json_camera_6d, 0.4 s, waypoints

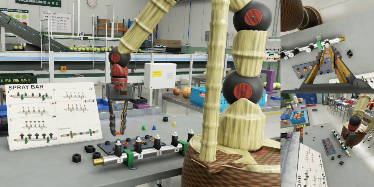R -87 139 1110, -4 98 18, -95 2 -30, 22. Base. Camera 1337, 4 -98 -18
{"arm": {"position": [-0.087, 0.139, 1.110], "rotation": [0.300, 0.181, -0.937, -0.953, 0.018, -0.302], "gripper": 0.022}, "base": [0.000, 0.000, 0.000]}

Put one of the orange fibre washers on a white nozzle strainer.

{"arm": {"position": [-0.086, 0.141, 1.110], "rotation": [0.299, 0.184, -0.936, -0.953, 0.016, -0.302], "gripper": 0.016}, "base": [0.000, 0.000, 0.000]}
